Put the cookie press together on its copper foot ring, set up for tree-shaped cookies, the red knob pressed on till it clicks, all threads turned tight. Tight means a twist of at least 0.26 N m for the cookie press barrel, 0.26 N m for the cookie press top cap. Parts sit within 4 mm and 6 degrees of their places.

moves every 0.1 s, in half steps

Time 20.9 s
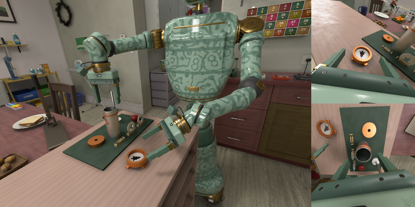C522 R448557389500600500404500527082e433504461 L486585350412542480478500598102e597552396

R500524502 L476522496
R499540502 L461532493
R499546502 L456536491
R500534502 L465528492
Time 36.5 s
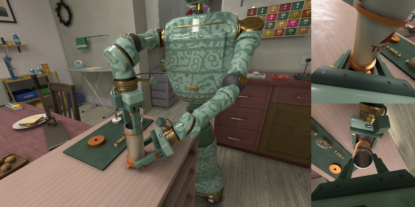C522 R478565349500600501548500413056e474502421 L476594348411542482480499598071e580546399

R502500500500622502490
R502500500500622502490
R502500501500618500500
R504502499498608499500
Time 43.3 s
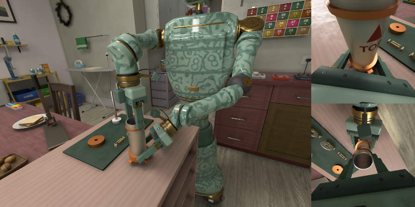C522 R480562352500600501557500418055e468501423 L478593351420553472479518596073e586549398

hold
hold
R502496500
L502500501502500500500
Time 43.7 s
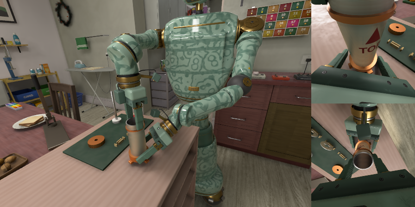C522 R480563352500600501557501418055e468501423 L478593351420552472479519596086e586549398

L502500501502500501500
R500500502498500500500 L500500502505502505500
R499508502 L500502502509504510500
R499512504498500500500 L500502502514506513500
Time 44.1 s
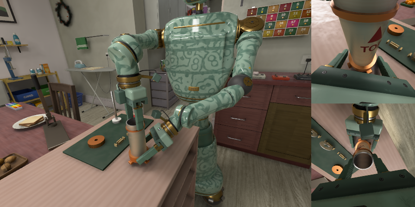C522 R480563352500600500557500418055e468502424 L478593351417551475479514597086e586548397

R501512504 L502502501516506514500
R500506502498500500500 L500500502514506513500
L500500502511504512500
R500502502 L499498502509502510500
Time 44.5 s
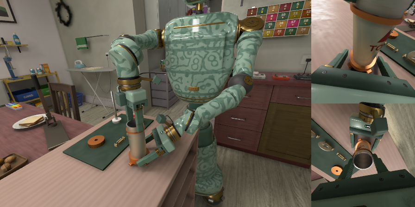C522 R480565352500600499557499418055e467503424 L478594351412545483482503598086e586548396

L500500502506502507500
L500500500503502503460
L500500500502502501460
L500498502502500501460
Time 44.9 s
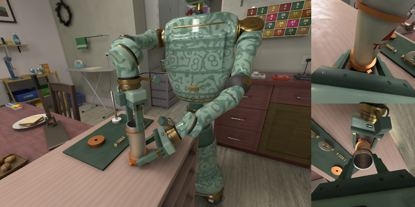C522 R480565353500600499557499418055e467503424 L478594352411542485484499599071e584548397

L500498500500500502490
L500498500500500502490
L500498500502500500490
hold
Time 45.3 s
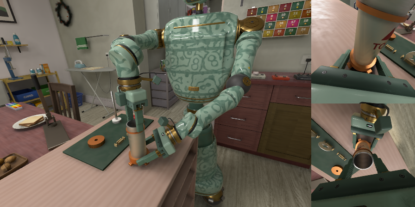C522 R480565353500600499557499418055e467503424 L478594352410542485483499599071e585548398

hold
hold
R502502501500506498500
R502502501500512498500
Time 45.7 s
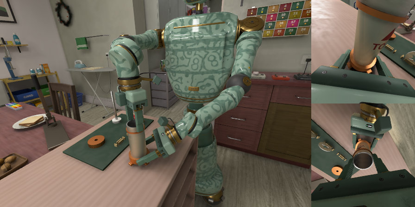C522 R480565353500600499555499416055e467503424 L478594352410542486484499599071e585548397

R500502500500522500500
R500502500500528500500
R500502500498530500500
R500502500498530500500
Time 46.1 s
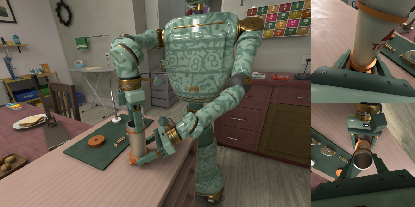C522 R480565353499600499542500409056e467502424 L478594352410542488486498599071e585548397

R500502500500524498500
R500502500500516498500
hold
hold
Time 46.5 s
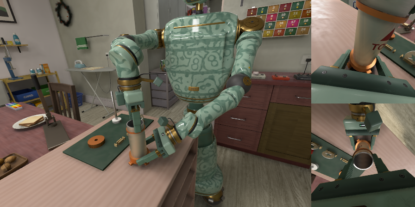C522 R480565353500600499535499406056e467502424 L478594352410542487485499599071e584548397

R500500500498504500526
hold
hold
R500498502
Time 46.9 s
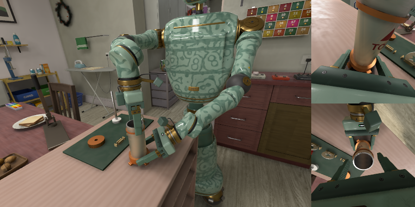C522 R480565352499600499534499406082e467502424 L478594351410542485483498599071e584548397

hold
hold
R500494502500498500500
R500484500499486504500
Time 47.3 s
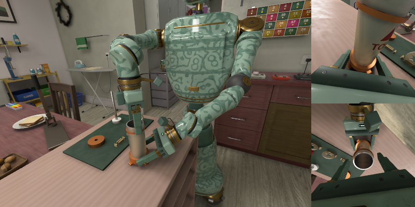C522 R480565353499600499535499406082e467502424 L478594351410542486483499599071e584548397

R497470503498470509500
R487456522499444519500
R476446543499420527460 L500498502
R466450569503402534460
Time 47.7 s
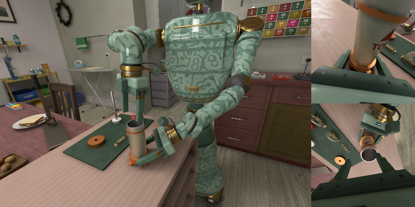C522 R476555358485599494572506431058e460497428 L478594351410542486483499599071e585548397

R460458585509394537466
R458466593518390537500
R457470598524390537500
R458476600530392538500
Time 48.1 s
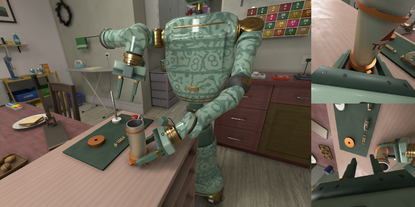C522 R468549377467593486594534503040e445493442 L478594352410542486483499599071e585548397

R460478601535394539500
R462480601541396537500
R462484603544396536500
R462488603548398533500
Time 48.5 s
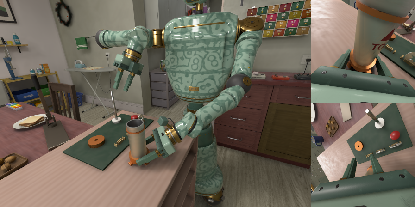C522 R460545398455588482552542574040e434492457 L478594352410542486483498599071e585548397

R461490605552398532500
R460496603556402531500
R462502601555404529500
R464516577547420523500
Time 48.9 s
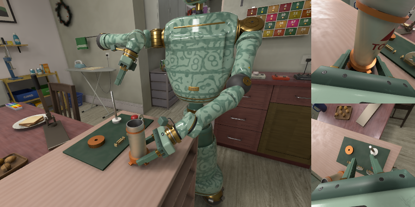C522 R452544418451585480483513598040e427495477 L478594352410542486483498599071e585548397

R466526552535442516500
R475526525520470507500
R487516507
R496508499
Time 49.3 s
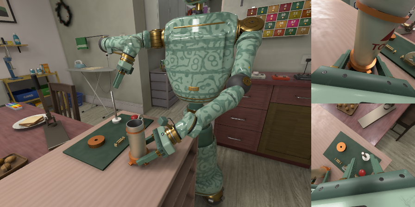C522 R447549423451585481464500593040e426498487 L478594352410542486483499599071e585548397

hold
hold
hold
R493512498
R484526496
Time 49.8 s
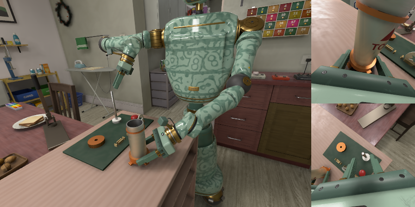C522 R447550422451585481464500593040e426499487 L478594352410542486483498599071e585548397

R476540494
R473544492
R480536493
R489520497
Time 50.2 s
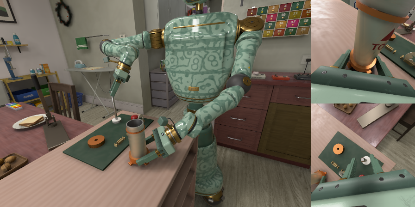C522 R442559421451585481464500593040e426503489 L478594352410542486483499599071e585548397

R496508499
R498502500
hold
R500498500500500502460
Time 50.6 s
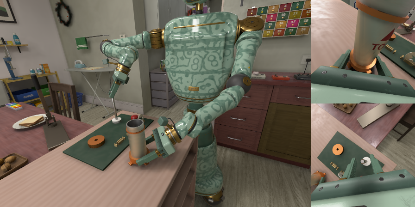C522 R441560420451585481464500593040e426503490 L478594352410542486483499599071e585548397

hold
hold
R500500502
hold
hold
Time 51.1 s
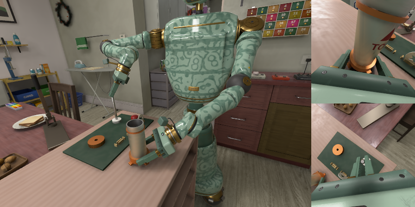C522 R441560420450584481464500593011e426503489 L478594352410542486483499599071e585548397

R500486500
R503468497500496500500
R513440484501484498500
R527418468503470495500
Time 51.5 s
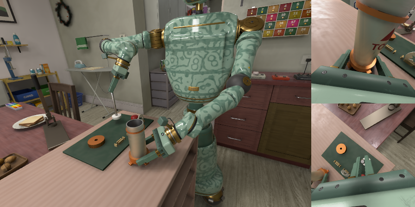C522 R443551418453585478457499590011e426501489 L478594352410542486483499599071e585548397

R545412443503458495500
R559416423503452495500
R568426410501450496500
R573434407500448498500
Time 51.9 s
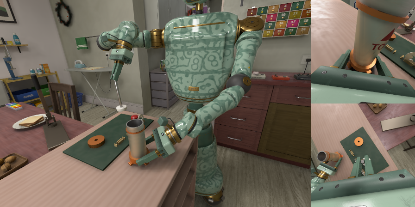C522 R455535402465587466429499571011e427496478 L478594352410542486483499599071e584548397

R575440404498448499500
R575444400496448501500
R574452396494448501500
R571462399492452502500
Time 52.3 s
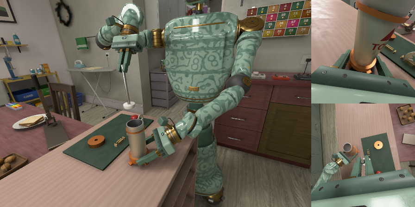C522 R470524381480587454408500540011e433494461 L478594352410542486483499599071e585548397

R559476415492462502500
R541486434492474502500
R524494459496486501500
R512498481
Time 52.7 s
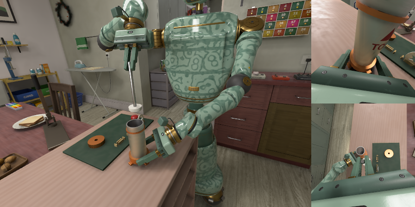C522 R478522369487585449403500524011e439496450 L478594352410542486483499599071e585548397

hold
R500500500
hold
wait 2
R501498487
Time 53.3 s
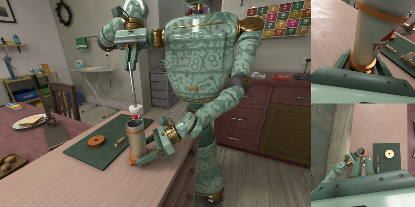C522 R478522368487585449403500524011e439496449 L478594352410542486483499599071e585548397

R502498468
R505498441
R505498424498500500500
R505504431
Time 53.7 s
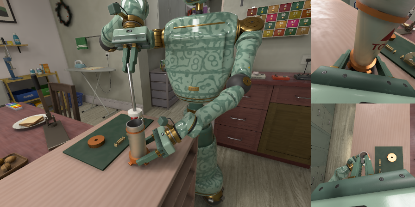C522 R479522357487585449403500524011e445497441 L478594352410542486483499599071e585548397

R504510450
R502518475
R502524493
R500528502
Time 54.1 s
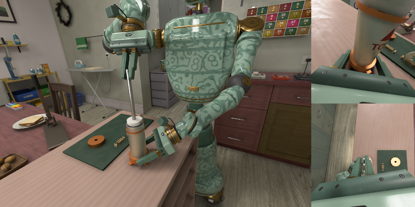C522 R480525350487585448403500524011e449499438 L478594352410542486483499599071e585548397

R500532502
R500550502
R500570502
R500584502
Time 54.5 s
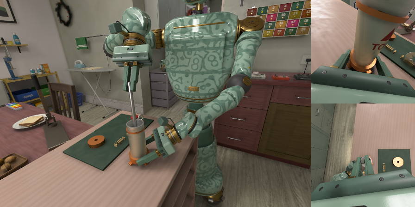C522 R480536350487584448403500524011e448505439 L478594352410542486483498599071e585548397

R500586502
R502584501
R502576501
R502554501
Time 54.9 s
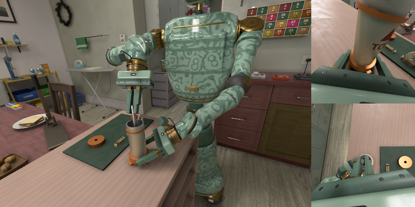C522 R480554350487584448403500524011e449515441 L478594352410542486483499599071e585548397

R500530502
R500512502
hold
hold
R500500502500500502529
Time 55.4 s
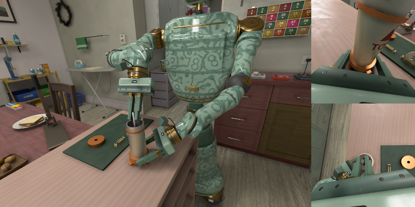C522 R480558350487584448403500524011e449517441 L478594352410542485483499599071e585548397

hold
hold
hold
R499500502500500500500
hold
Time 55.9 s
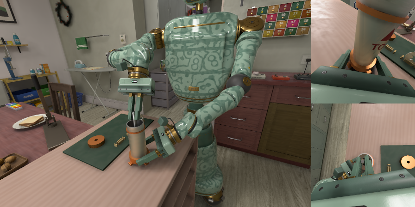C522 R480558351487584448403500524015e449517441 L478594352410542485483499599071e585548397

hold
hold
R502488500
R502474500
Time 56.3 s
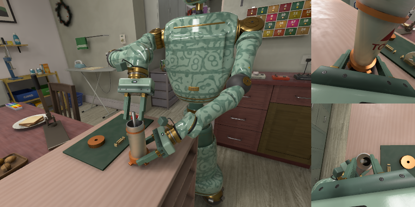C522 R480557351487584448403500524040e449517441 L478594352410542486483499599071e585548397

R493450504501502498500
R479426514505506495500
R449434528508510492540
R416482544514514488540
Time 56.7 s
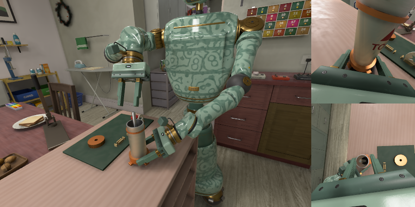C522 R475545353488586451404502528057e446510443 L478594352410542486483498599071e585548397

R394532554519518485534
R389560558523520484500
R397574556525520485500
R402582554529520486500
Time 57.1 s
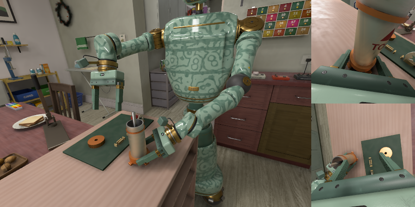C522 R453555364492594466409507541091e439512453 L478594352410542486483499599071e585548397

R410590550534520487500
R415598549538520486500
R436594539534518489500
R459582527529514493500
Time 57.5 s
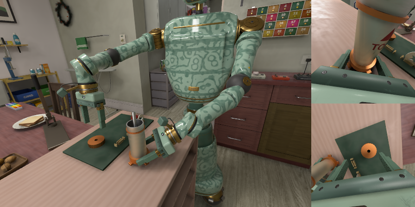C522 R435575374499600491417504555091e441516451 L478594352410542485483499599071e585548397

R481562515520508497500
R495536505508504500500
R500514502
hold
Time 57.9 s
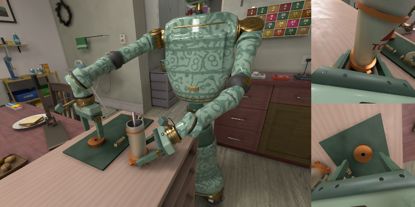C522 R432584376500600500419500559091e446519446 L478594352410542486483499599071e585548397

hold
hold
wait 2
R500512500
R502528500
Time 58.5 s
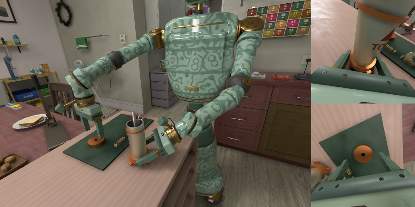C522 R432585375500600500419500559091e446519446 L478594352410542486483499599071e585548397

R502544501
R502548501
R500538502
R500522500
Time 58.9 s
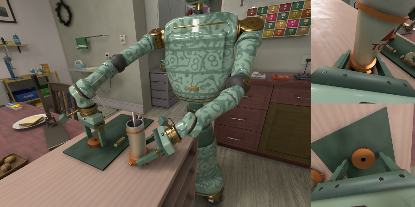C522 R433594376500600500419500558091e449523445 L478594352410542486483499599071e585548397

R500508500
hold
hold
R500498502500500500460
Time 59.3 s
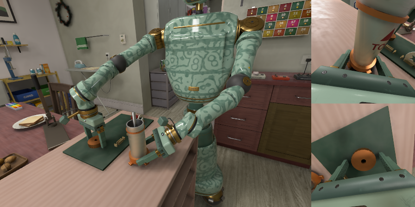C522 R433596375500600500419500558091e450524444 L478594352410542486483499599071e585548397

R500500502500500500460
R500500500500500500460
R500500500500500500490
R500500500500500500490
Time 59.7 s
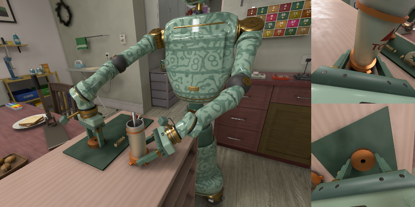C522 R433596375500600500419500559065e450524444 L478594352410542486483499599071e585548397

R500500502500500500490
hold
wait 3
R502486500
R502466500500496500500e485482506
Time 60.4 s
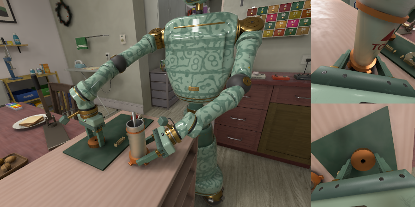C522 R433595375500600500419500559065e450524444 L478594352410542486483499599071e585548397

R509438496498480500500e476470510
R518418491499462502500
R535406483497448503500
R550404477497440505500
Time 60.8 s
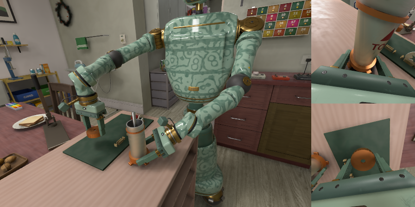C522 R436580373498600498407499538065e445517446 L478594352410542486483499599071e585548397

R559406472499436504500
R564412469499434504500
R570416466499434504500
R573420465500436506500
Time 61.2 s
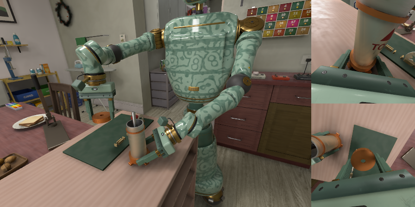C522 R449562367496600496400496492065e447511442 L478594352410542486483499599071e585548397

R579424461500436506500
R583432460500436508500
R587444459500436508500
R587458459500440508500
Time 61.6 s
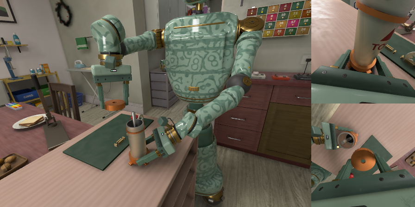C522 R466548359493600493415490448065e455505433 L478594352410542486483499599071e585548397

R575482464500452506500
R559502472499468504500
R537510482500484502500
R518506491
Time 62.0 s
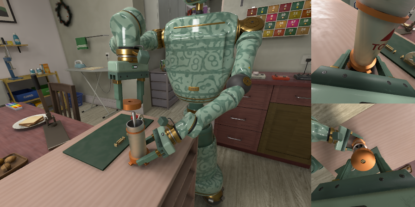C522 R479546352491599492432488428065e464504426 L478594352410542486483499599071e585548397

R508502498
hold
hold
hold
hold
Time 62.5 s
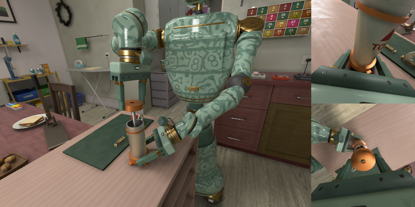C522 R480547352491599492432488428065e465504426 L478594352410542486483499599071e585548397

R500508502500492500500
R500520502502488500500
R500526500502490500500
R500526500500496500500
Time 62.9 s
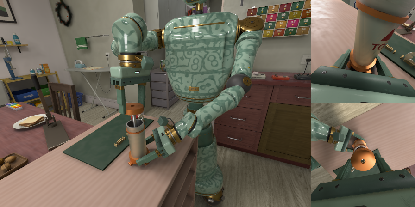C522 R480550352492599492436489424065e465507426 L478594352410542486483499599071e585548397

R500528502498502500500e495510505
R503530505
R506528507
R506526507
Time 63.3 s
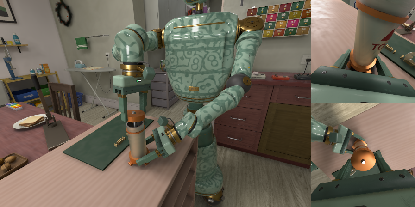C522 R480557352492599491436488424065e464509427 L478594352410542486483499599071e584548397

R503522505500502500500
R501518504
R498510499500504500500
R497504495500506498500
